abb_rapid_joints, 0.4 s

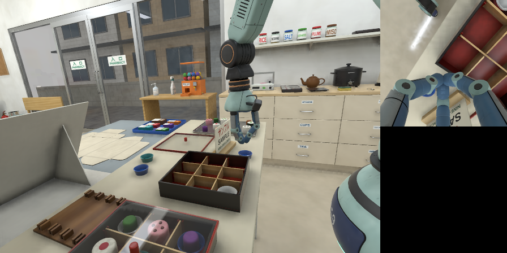R joints 32 17 129 4 31 -41, 284 -192 106, -7 1 -100, 99 10 -7, 0, tips 0 -8 146, 7 3 147, -7 3 147. Torso joints 290. Base. Camera 206 392 320, 38 -88 -27, -92 -38 -7
MoveAbsJ [31.7,17.3,129.2,4.0,31.3,-40.9], vmax, fine, tool0;
g_MoveTo 0.0;
Set_thumb [0.0,-8.4,146.4];
Set_index [6.6,2.8,146.5];
Set_middle [-6.7,2.8,146.5];
Set_torso [289.8];
Set_base [0.0,0.0,0.0];

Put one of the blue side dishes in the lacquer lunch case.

MoveAbsJ [43.2,24.1,123.4,9.4,28.4,-59.0], vmax, fine, tool0;
Set_thumb [0.0,-4.8,144.9];
Set_index [2.6,-0.9,144.1];
Set_middle [-2.4,-0.1,144.5];
Set_base [-0.1,-0.2,0.0];
